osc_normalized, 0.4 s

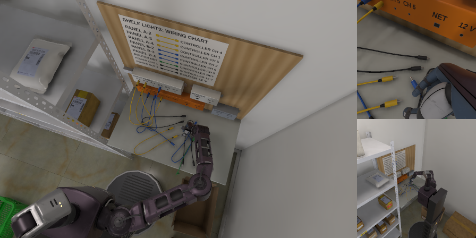R 528 -261 927, -41 40 -82, 91 8 -41, 11, tips 12 22 104, 13 56 105, 5 36 62, -9 34 55, -18 33 50. Base. Camera 250 -314 1977, 31 10 -94, 31 -95 1

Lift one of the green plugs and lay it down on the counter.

[-0.011, -0.132, -0.014, -0.107, -0.412, 0.508, 0.71, 0.000, 0.000, 0.000, 0.000, 0.000, 0.000, 0.000, 0.000, 0.000, 0.000, 0.000, 0.000, 0.000, 0.000, 0.000, 0.000, 0.000, 0.000]
